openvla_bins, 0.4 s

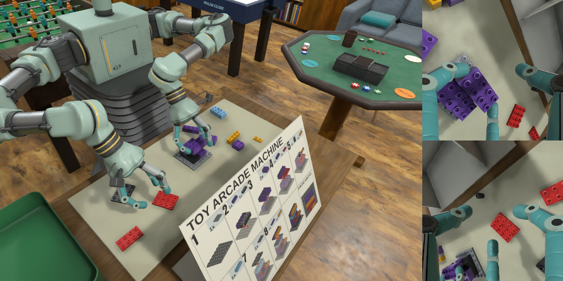R -143 127 638, 51 72 46, -81 22 55, 63, tips 0 -39 147, 34 20 147, -34 20 147. L -34 8 804, 42 86 29, 65 -6 -76, 71, tips 0 43 146, 38 -22 146, -38 -22 146. Base. Camera 656, 5 -72 -69

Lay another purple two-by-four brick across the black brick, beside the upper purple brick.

128 128 128 128 128 128 114 128 128 128 128 128 128 128 128 128 127 136 137 128 128 128 102 128 128 128 128 128 128 128 128 128 128 128 128
